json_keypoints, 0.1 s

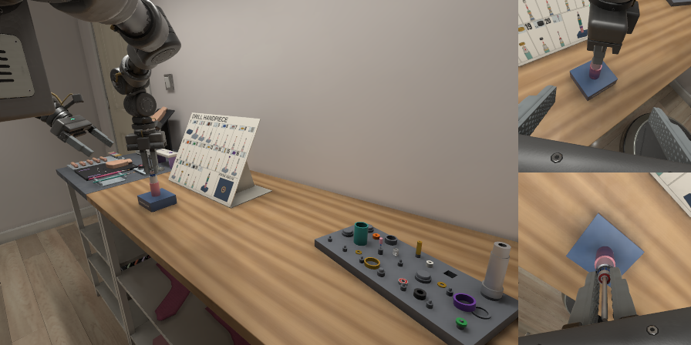R 589 -6 123, 0 0 -100, 31 -95 0, 15. L 542 130 210, 13 -72 -68, -98 -18 0, 110. Camera -221 -543 390, 93 21 -31, 20 -98 -5
{"right": {"points": [589.0, -5.9, 243.2, 583.7, 10.1, 123.1, 594.4, -22.8, 123.3]}, "left": {"points": [526.3, 216.8, 291.3, 478.4, 118.1, 210.0, 606.3, 141.5, 210.3]}}

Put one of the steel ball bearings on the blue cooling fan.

{"right": {"points": [587.7, -6.0, 242.9, 580.3, 17.2, 122.8, 595.7, -30.0, 123.0]}, "left": {"points": [525.8, 216.5, 291.5, 477.9, 117.9, 210.1, 605.8, 141.3, 210.5]}}
